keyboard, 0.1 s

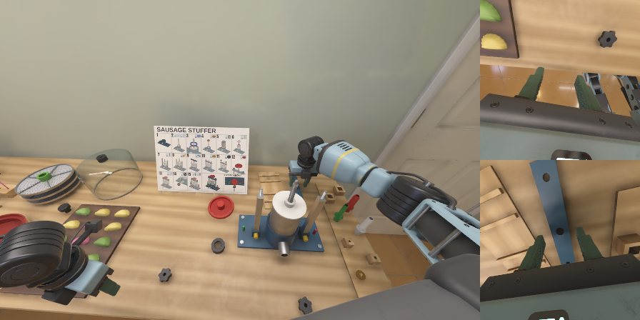R 268 557 495, 0 100 0, 100 0 -6, 54. L -336 487 101, 0 100 -1, 98 0 -19, 54. Base. Head -12 40. Camera 1362, 0 64 77, 100 0 0

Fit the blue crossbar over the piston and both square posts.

R> a1 f9
